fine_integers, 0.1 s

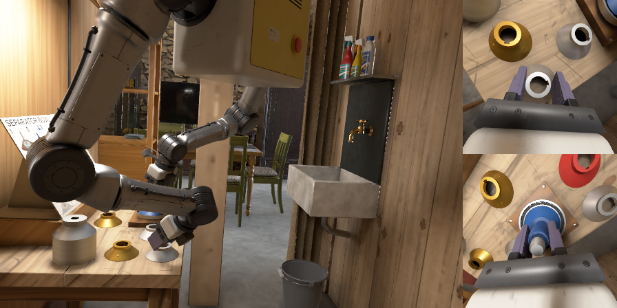R 390 -110 102, 39 4 -92, 10 -99 0, 30. L 189 50 43, 72 0 -70, 1 -100 0, 45. Base. Camera -402 655 404, 54 -83 -14, -83 -55 7
39049,-11039,10206,-30530,-1597,-6230,2966,18905,5004,4319,28920,106,12244,4490,0,0,0

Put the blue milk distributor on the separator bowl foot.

39055,-11024,9942,-30525,-1608,-6228,5164,18940,4998,4326,28919,102,12245,3556,13,-8,-3
